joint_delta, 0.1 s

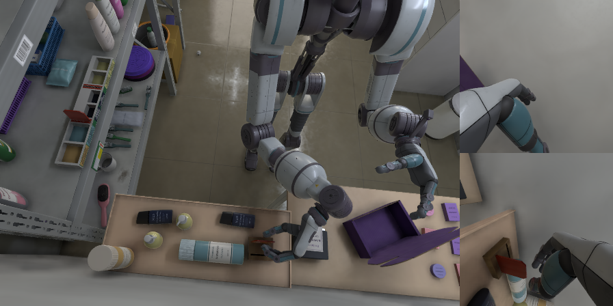R joints 37 0 -28 100 -50 -98 -16, 703 -171 130, 0 -87 -50, 100 0 0, 22, tips 21 37 153, 30 80 154, 6 79 154. L joints 14 18 -4 144 13 -52 108, 571 137 376, 61 -78 15, -79 -61 4, 119, tips 21 13 152, 30 -130 154, 6 -130 154. Torso joints 568. Base. Camera 760 -349 1045, -37 4 -93, -5 100 6

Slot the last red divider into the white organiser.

R487501497487497515521499t500500500i500500500m500500500 B500500500
